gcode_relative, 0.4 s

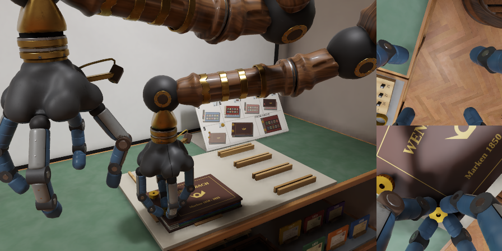R 492 202 56, 0 0 -100, -98 21 0, 17, tips 0 -19 177, 17 -2 177, 3 17 177, -19 3 178. L 347 429 269, 0 -1 -100, -43 -90 1, 114, tips 0 67 179, 66 0 179, 0 -66 179, -66 0 179. Base. Camera -116 474 506, 82 -45 -34, -49 -87 -2

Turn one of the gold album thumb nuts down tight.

T1 G91 G1 X0.6 Y0.3 Z-0.2 A0.0 B-0.4 C-45.2 S1.8
T1 M100 (index) 0.4 1.3 0.0
T1 M100 (middle) -1.1 0.0 0.0
T1 M100 (ring) 0.1 -2.7 -0.5
T2 G91 G1 X0.0 Y0.0 Z0.0 A0.0 B0.0 C0.0 S113.9
